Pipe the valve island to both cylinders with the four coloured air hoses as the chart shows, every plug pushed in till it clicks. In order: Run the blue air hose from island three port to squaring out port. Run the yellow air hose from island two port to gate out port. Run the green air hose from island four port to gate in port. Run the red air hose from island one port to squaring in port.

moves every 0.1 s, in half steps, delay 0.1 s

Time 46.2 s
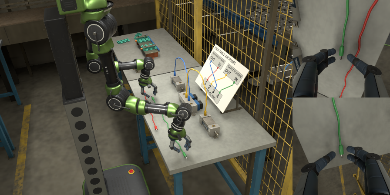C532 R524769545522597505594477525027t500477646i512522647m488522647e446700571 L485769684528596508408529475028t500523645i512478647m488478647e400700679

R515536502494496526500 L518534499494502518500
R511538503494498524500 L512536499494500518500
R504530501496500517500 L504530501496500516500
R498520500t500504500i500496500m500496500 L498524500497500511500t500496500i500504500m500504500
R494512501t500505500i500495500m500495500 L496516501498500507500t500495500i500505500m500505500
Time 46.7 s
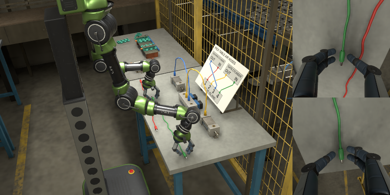C532 R526775545508600502596492527027t500477646i512522647m488522647e457699569 L488775684518598505405518475028t500523645i512478647m488478647e411701680

R496508501t500505500i500495500m500495500 L496512501499500504500i500505500m500505500
R499510502t500505500i500495500m500495500 L500514502t500496501i500505500m500505500
R502510501t500505500i500495500m500495500 L502514501500500502500t500497501i500505500m500505500
Ri500495500m500495500 Lt500497501i500505500m500505500
R505510503t500504500i500495500m500495500 L505514503500500500500t500497501i500505500m500505500
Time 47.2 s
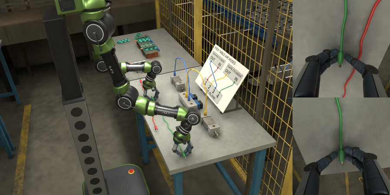C532 R525777545505600502596495527014t500483645i512515647m488515647e459698568 L487777684512599503404513475014t500516645i512485647m488485647e414701680

Rt500499501i500495500m500499500 Lt500502501i500505500m500501500
Ri500499499m500498499 Lt500496499i500505498m500505498
Rt500512495i500491496m500489496 Lt500484492i500514493m500515493
Rt500524488i500482491m500480491 Lt500473485i500523488m500524488
Rt500532481i500476487m500475487 Lt500471483i500525486m500525486
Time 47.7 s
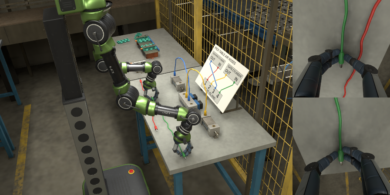C532 R525777545505600502596495527010t500485645i512511646m488512647e459698568 L487777684511599503404512474008t500513643i512489646m488488646e415701680

R500508502t500530483i500476487 Li500524487m500525487
R502506501t500529483m500475487 L502506501t500473485
R509494504503502495500 L508496500498498492500
R516482506508506490500 L514484499496494484500
R525466508515514480500 L522466497490488478500
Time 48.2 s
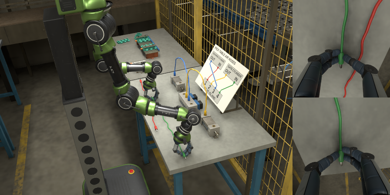C532 R526778545506600502596494526006t500487643i512510646m488511646e459699568 L488778684513599503404513474006t500512642i512489646m488488646e414701680

R524454506525520469500 L522454497483482473500
R524450506532528465500 L523450494476478471500
R524452506537532466500 L522452490474476470500
R527454508538534472500 L524456488473474468500
R529460509541536475500 L526462487473474466500
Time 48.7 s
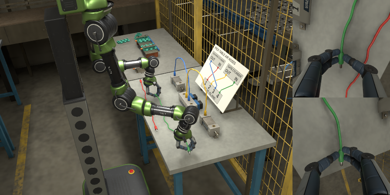C532 R533769547527595517595471508006t500487643i512510646m488511646e454700568 L494769683531595493412526460006t500512642i512489646m488488646e407701679

R529464509542536479500 L527466485472472462500
R527468510545534480500 L529468482471472460500
R525470510544534479500 L526470481471472460500
R522474513543534475500 L524472480471472460500
R520476515541534473500 L525476477474474461500
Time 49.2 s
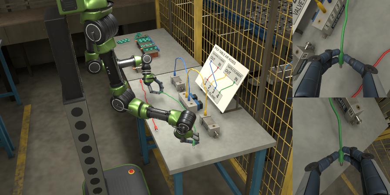C532 R540761549549580535587459471006t500487643i512510646m488511646e452700566 L501761679558580484432537436006t500512642i512489646m488488646e397700676

R521478517538534472500 L525480475474474461500
R521480517538536472500 L527482475474474461500
R519484520538536472500 L528484472472472462500
R518484522540536471500 L528486470472472462500
R518486524540536469500 L529486468472474462500
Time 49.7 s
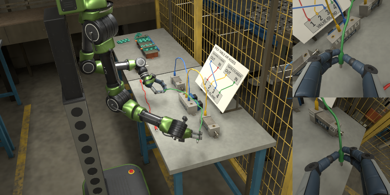C532 R545756553573556539566457438006t500487643i512510646m488511646e446700568 L508756673581556485458538417006t500511642i512489646m488488646e389698674

R519488526538536470500 L529488466474474461500
R519490528538536470500 L530490464474474461500
R519490532538534470500 L531492461474474461500
R519492534538534472500 L535494458474474461500
R519494534536532472500 L535496460474474463500
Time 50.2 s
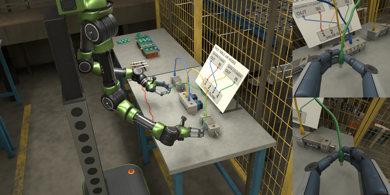C532 R551753559592527529537468412006t500487643i512510646m488511646e440701573 L515752666596528494486527405006t500511642i512489646m488488646e386697677

R519496536535532475500 L535498460475476467500
R519498534531528476500 L533500461478480470500
R518500537528526479500 L537500460481482474500
R527500549521520484500 L551502448487486481500
R537502565514512490500 L568504435491490488500
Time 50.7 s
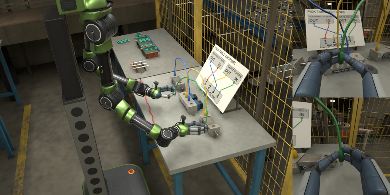C532 R556751566599504510510488401006t500487643i512510646m488511646e436701574 L524751657600504509508510401006t500511642i512489646m488488646e396700682

R545504573507506494500 L581506430494494493500
R547508573 L582508434
R546510561 L573510453
R540510544 L559508471
R529506526 L538506488
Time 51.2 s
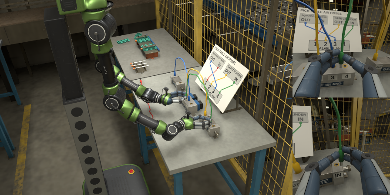C532 R565753580600499504504494400006t500487643i512510646m488511646e442701573 L540753644599498514514505401006t500511642i512489646m488488646e418700677

R518504514 L524504496
R508500508
L504498501
hold
hold
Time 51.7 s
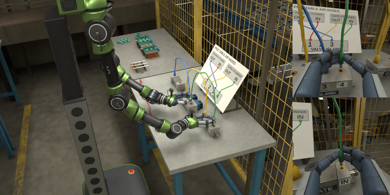C532 R570754583600499504504494400006t500487643i512510646m488511646e447700572 L546754643599499514514505401006t500511642i512489646m488488646e425699674

hold
hold
hold
hold
R500504500 L498506500
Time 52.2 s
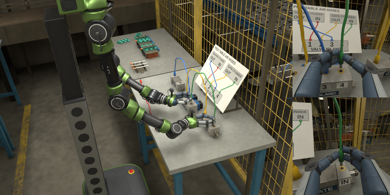C532 R570754584600499504504494400006t500487643i512510646m488511646e447700572 L547754643599499514514505401006t500511642i512489646m488488646e425699674

R501508498 L500510498
R501512498 L500514498
R500512500 L500512500
R498512500 L500510500
R498508500 L498510500
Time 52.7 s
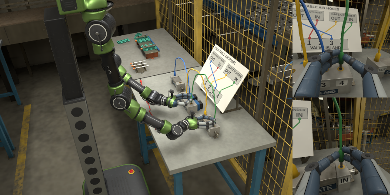C532 R571756583600499504504494400006t500487643i512510646m488511646e450700572 L547756642599499514514505401006t500511642i512489646m488488646e428699674

R498508500 L498508500
R498508500 L496510501
R498510500 L499508502
R498508500 L499510502
R498506500
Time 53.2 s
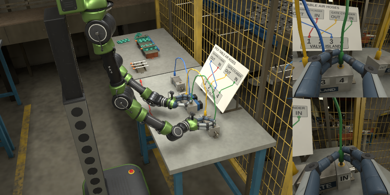C532 R571758583600499504504494400006t500487643i512510646m488511646e452700571 L547758642599499514514505401006t500511642i512489646m488488646e430698673

hold
L498506500
hold
hold
R498512500 L498512500
